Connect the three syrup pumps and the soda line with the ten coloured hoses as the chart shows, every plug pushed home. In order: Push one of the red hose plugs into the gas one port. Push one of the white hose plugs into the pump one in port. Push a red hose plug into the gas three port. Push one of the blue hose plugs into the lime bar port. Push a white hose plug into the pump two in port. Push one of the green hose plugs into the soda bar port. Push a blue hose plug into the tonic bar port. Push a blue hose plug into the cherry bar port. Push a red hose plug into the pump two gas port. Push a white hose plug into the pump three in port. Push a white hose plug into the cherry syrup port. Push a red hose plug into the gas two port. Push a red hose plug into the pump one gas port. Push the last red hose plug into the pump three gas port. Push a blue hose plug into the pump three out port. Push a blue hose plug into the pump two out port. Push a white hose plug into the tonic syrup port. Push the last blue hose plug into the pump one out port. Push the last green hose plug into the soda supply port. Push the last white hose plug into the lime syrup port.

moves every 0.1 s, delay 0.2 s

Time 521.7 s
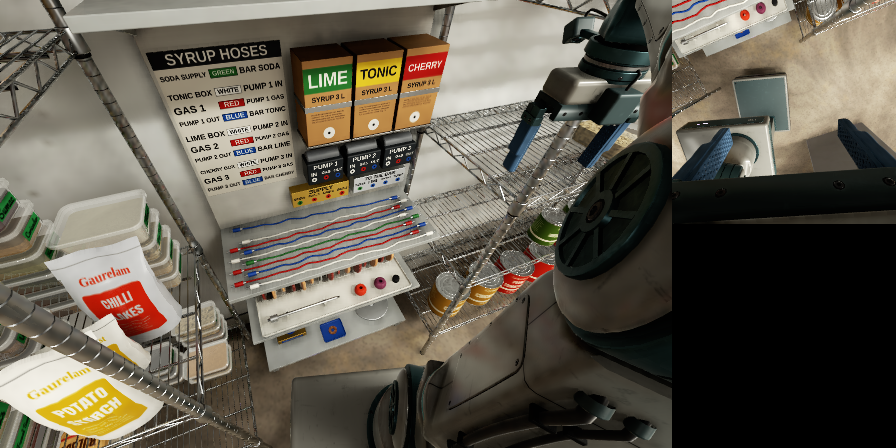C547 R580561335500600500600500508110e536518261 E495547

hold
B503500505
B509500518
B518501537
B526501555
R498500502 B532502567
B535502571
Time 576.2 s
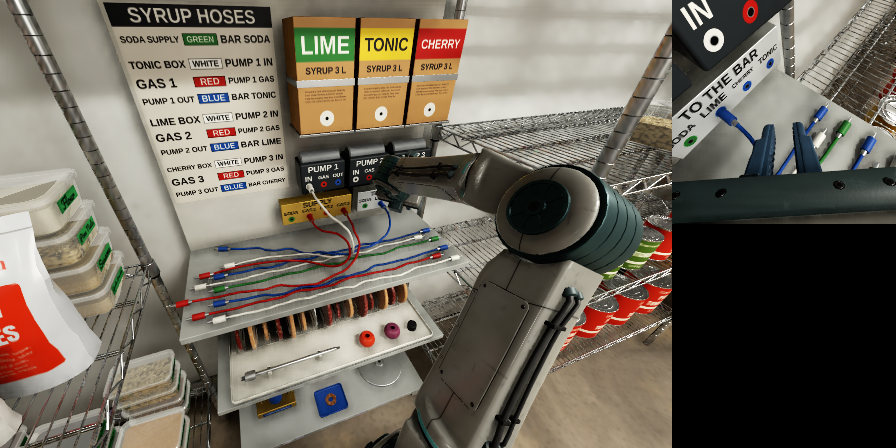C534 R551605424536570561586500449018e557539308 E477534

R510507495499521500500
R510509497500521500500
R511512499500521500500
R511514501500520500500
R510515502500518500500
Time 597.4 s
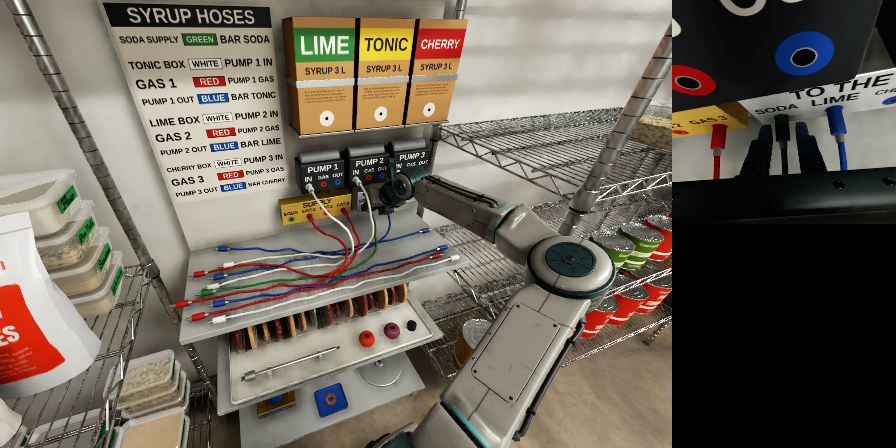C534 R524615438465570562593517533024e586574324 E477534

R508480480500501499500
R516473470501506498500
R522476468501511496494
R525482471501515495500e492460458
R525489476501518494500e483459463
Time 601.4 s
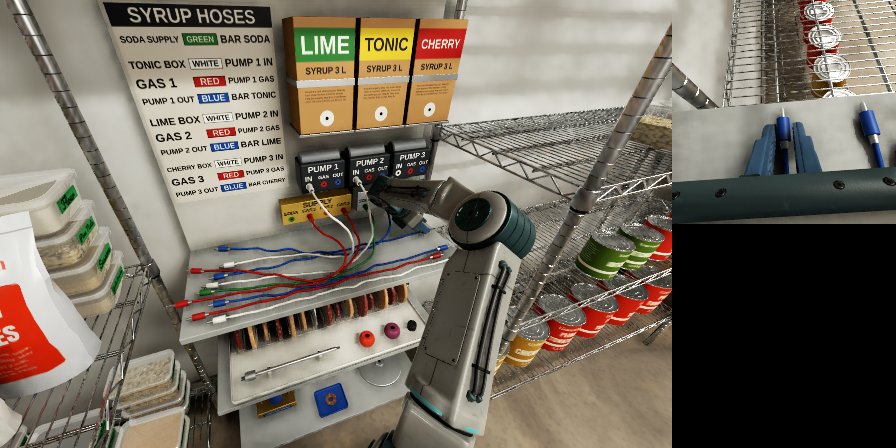C534 R571630430567571524534500406018e560562337 E477534

hold
hold
R500501500500500500482
hold
hold
hold
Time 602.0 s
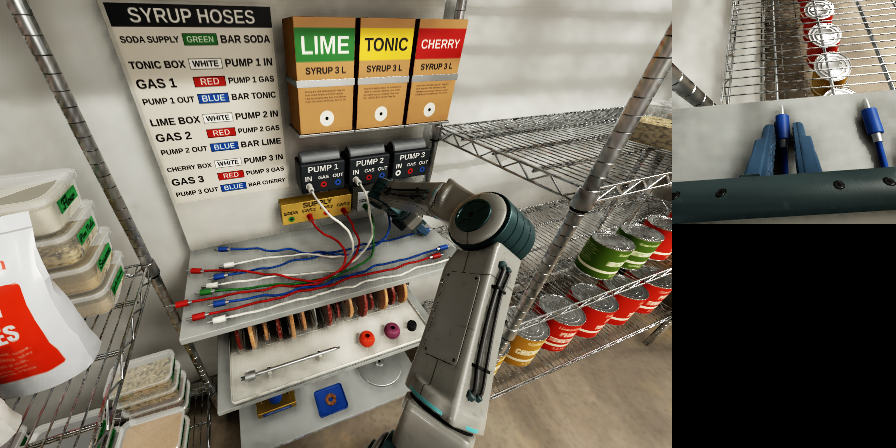C534 R571631430566571524534500406018e560562337 E477534

hold
hold
hold
R500487500
R500473500500498500500
R500463500501492499500
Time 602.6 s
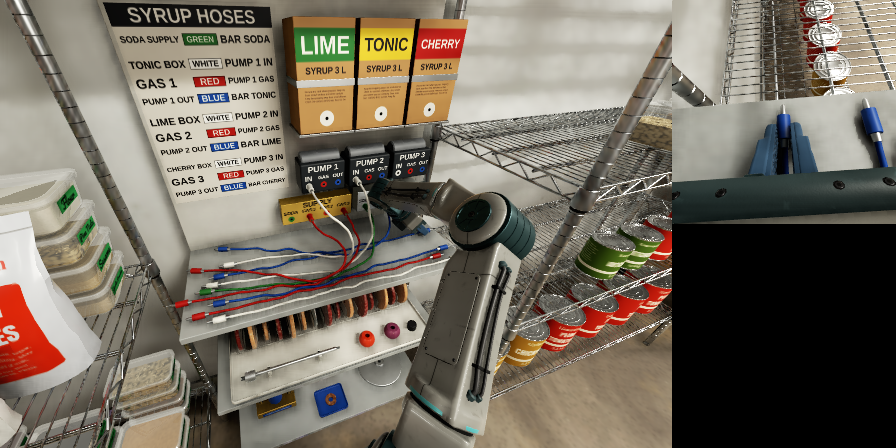C534 R571631430566571523534500406013e560562337 E477534

R500466500500486499500
R500474501500481499500
R500481501500480500500
R501485501500479500500
R500486501500479500500
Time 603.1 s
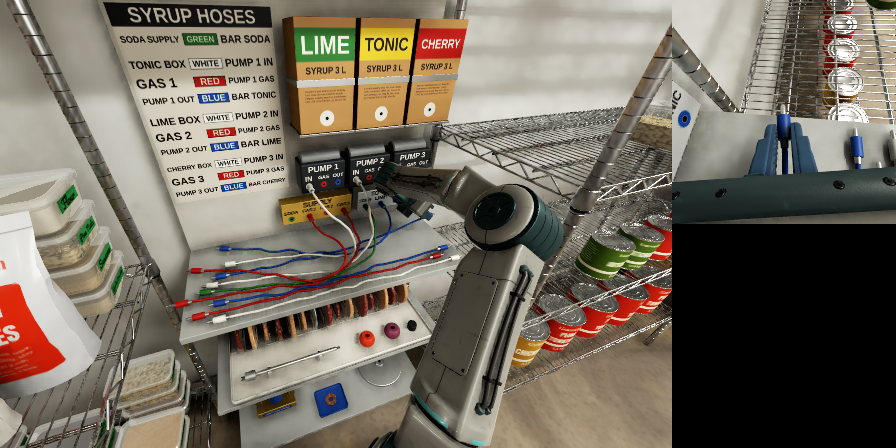C534 R571617430561570537552500415013e562555329 E477534

R500486501500479500500
R500487501500479500500
R500488502500479500500
R500491502499479499500
R499494503499480499500
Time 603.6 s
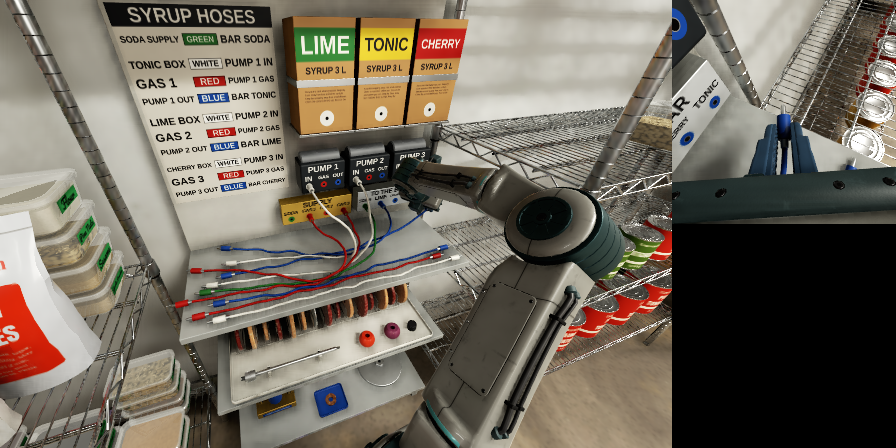C534 R571610431544571556579500439013e569550316 E477534

R499497503499480498500
R498500505499479498500
R498503506499479498500
R498506506500479497500
R498508506500480496500
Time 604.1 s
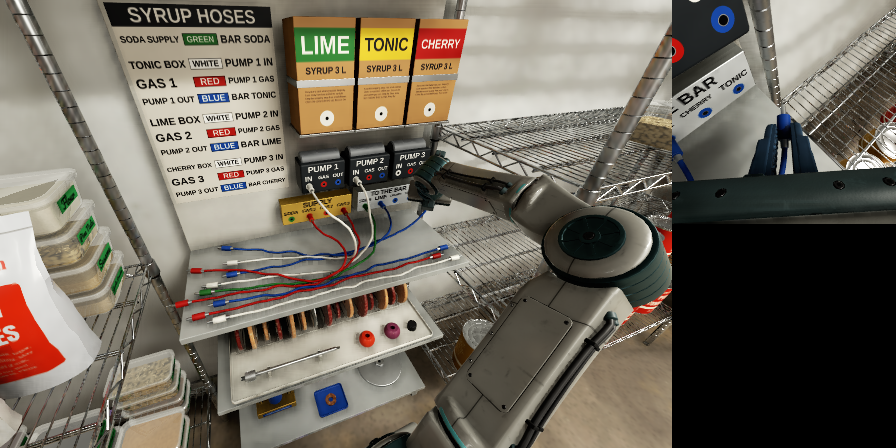C534 R570608433523571567595497470013e578553309 E477534

R498509506500480496500
R498509507499480496500
R498510506500479496500
R497510506500480497500
R499509505501482497500
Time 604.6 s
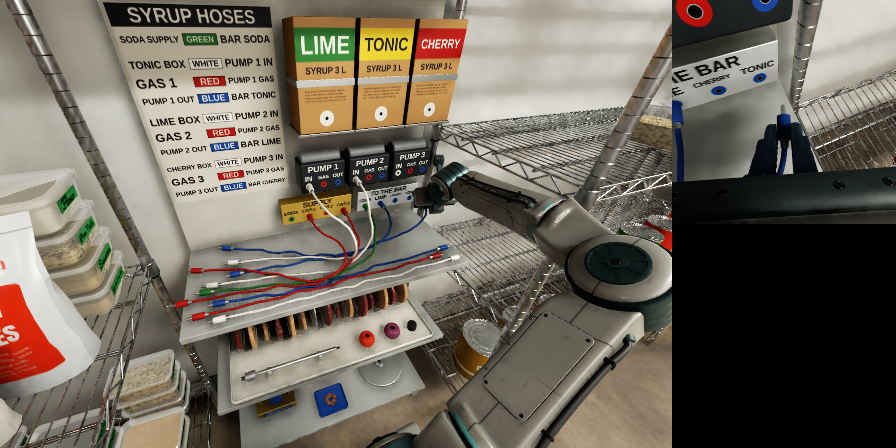C534 R568612436503571571599491505013e588563309 E477534

R499507505501485497500
R499505504501488498500
R498503503500492499500
R499502501500496499500
hold
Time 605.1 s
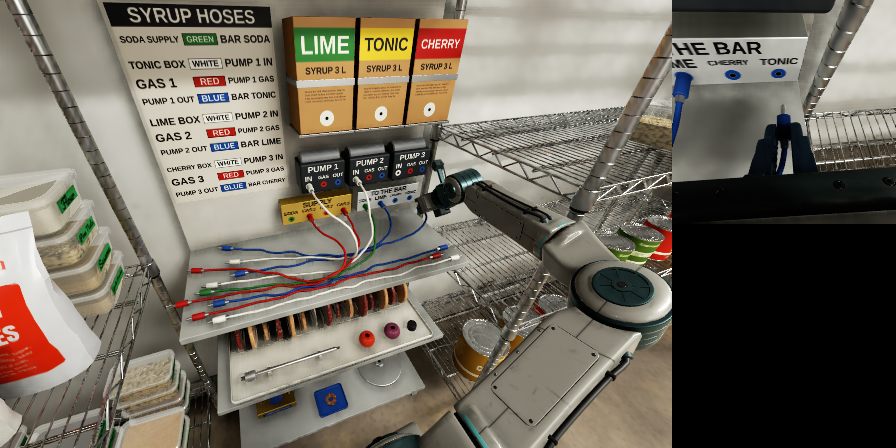C534 R567615438487570570594487531013e595575311 E477534

hold
hold
R496498510
R492496520
R490497524
R493498520
